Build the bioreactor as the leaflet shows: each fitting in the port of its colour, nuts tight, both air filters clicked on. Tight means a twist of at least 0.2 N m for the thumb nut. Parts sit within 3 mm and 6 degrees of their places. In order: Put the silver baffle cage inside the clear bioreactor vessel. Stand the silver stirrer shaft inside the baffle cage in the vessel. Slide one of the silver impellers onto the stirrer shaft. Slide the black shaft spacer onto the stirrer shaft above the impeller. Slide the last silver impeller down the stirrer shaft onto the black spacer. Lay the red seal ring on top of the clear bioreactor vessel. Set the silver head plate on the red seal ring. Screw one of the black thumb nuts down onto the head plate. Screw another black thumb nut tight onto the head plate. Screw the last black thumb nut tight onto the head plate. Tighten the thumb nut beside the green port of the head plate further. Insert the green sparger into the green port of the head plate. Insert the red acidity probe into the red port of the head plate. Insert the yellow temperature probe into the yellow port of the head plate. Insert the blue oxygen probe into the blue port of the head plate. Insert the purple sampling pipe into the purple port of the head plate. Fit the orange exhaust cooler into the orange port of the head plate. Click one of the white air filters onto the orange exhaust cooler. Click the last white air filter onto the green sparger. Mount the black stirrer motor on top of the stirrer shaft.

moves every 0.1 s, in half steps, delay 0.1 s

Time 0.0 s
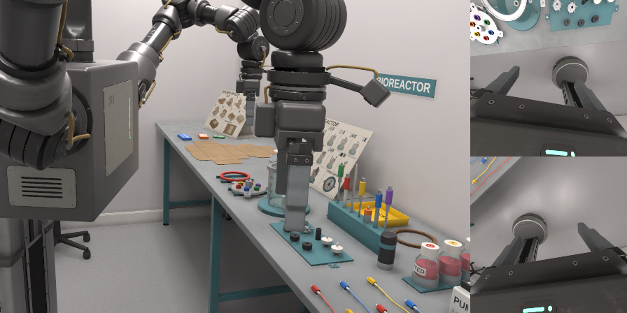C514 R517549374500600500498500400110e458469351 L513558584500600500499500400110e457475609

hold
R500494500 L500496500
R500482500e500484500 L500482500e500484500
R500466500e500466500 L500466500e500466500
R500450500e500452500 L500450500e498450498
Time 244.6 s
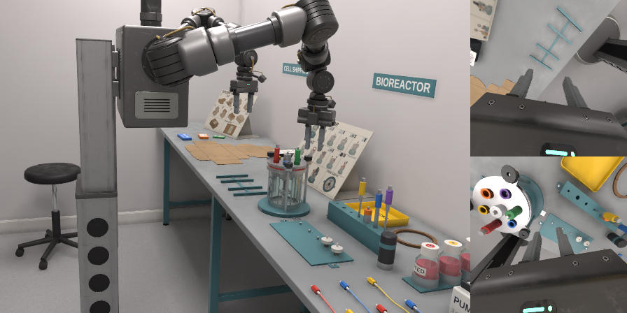C514 R569581598499600500588501453030e549483547 L511567696500600500423500436060e466478733

R608524413e515536455
R604526415e516548464
R591524423e515552473
R573522440e511548487
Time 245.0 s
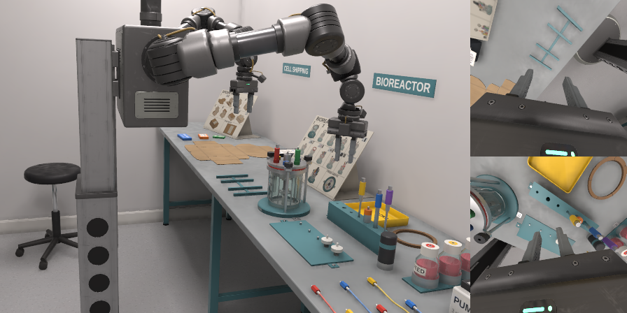C514 R590586581499600500588501453030e552490538 L511567696500600500423500436060e466478733

R553518460
R535514472
R522510484
R513508489
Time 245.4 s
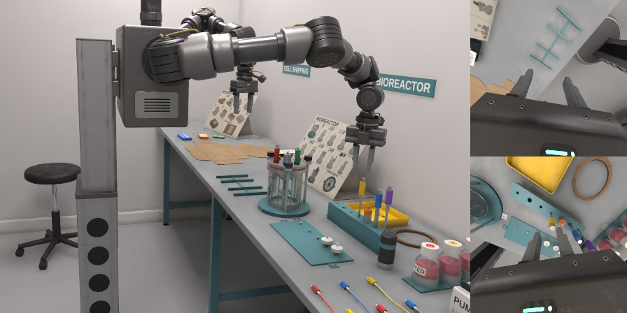C514 R600589573500600500588501453030e554497536 L511567696500600500423500436060e466478733

hold
R502502498
hold
hold
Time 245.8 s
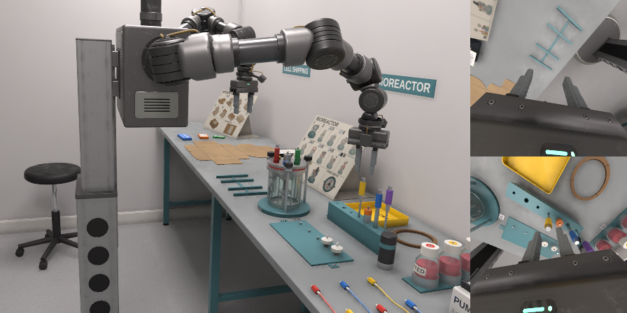C514 R601590572500600500588500453030e554498537 L511567696500600500423500436060e466478733

hold
R500504500500492500500
R500514500500486500500
R500530500500486500500e504528500
R500542500500490500500
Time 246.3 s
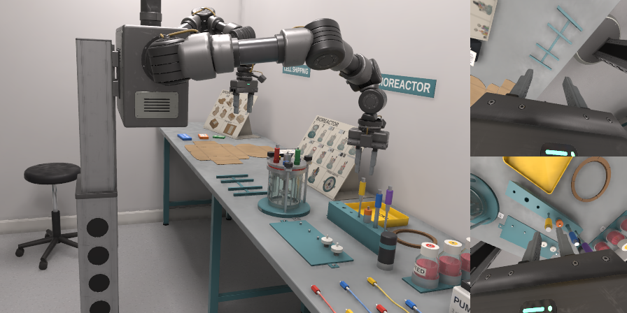C514 R601591572500600500590500457030e554499537 L511567696500600500423500436060e466478733

R500550498
R500548500
R498538500
R498526500
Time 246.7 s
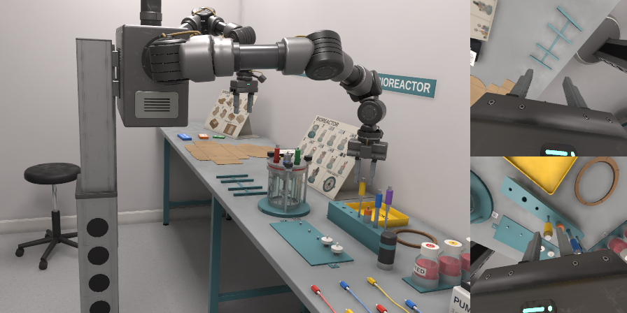C514 R601600572500600500592500461030e555506537 L511567696500600500423500436060e466478733

R500512500
R500506500
hold
R500500500500500500478
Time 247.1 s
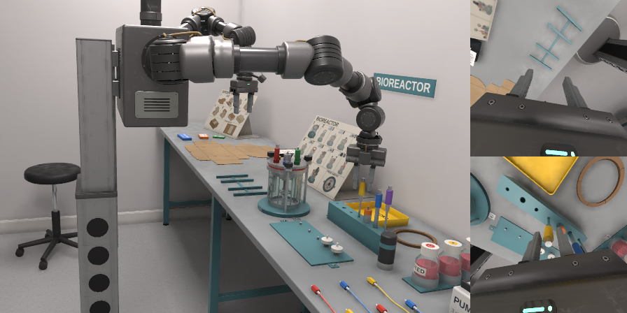C514 R601603572500600500592500461030e555509538 L511567696500600500423500436060e466478733

hold
hold
hold
hold
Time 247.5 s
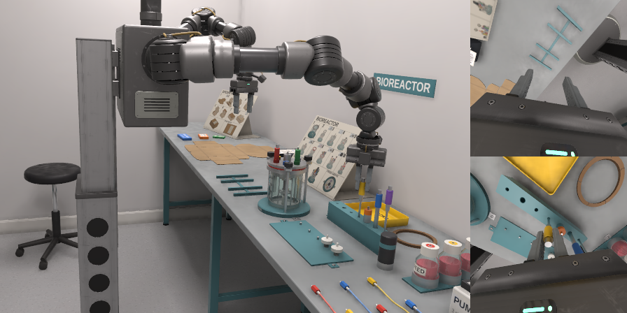C514 R601603572500600500592500461017e555509538 L511567696500600500423500436060e466478733

hold
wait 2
R500472500
R500442500
R498406502
